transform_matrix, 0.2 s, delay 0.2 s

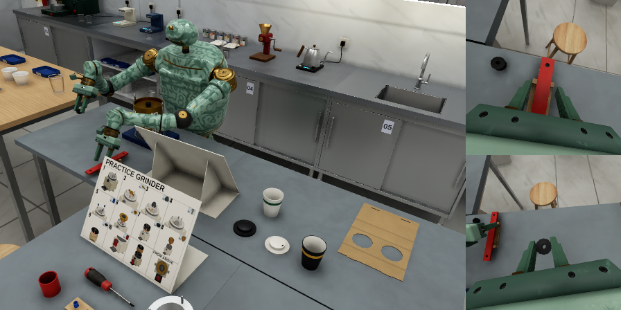R 589 -276 185, 60 10 -80, 17 -99 1, 28. L 698 -19 47, 55 -1 -83, -1 -100 1, 50. Base. Camera 1545 1176 939, -73 -44 -52, -54 84 5
right matrix: 0.784 0.168 0.597 0.589 0.137 -0.986 0.098 -0.276 0.605 0.006 -0.796 0.185; gripper: 0.028
left matrix: 0.834 -0.014 0.552 0.698 -0.008 -1.000 -0.012 -0.019 0.552 0.006 -0.834 0.047; gripper: 0.050
base: 0.000 0.000 0.000

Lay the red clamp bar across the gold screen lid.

right matrix: 0.784 0.168 0.598 0.589 0.137 -0.986 0.097 -0.275 0.606 0.006 -0.796 0.185; gripper: 0.018
left matrix: 0.838 -0.013 0.546 0.696 -0.007 -1.000 -0.012 -0.019 0.546 0.006 -0.838 0.026
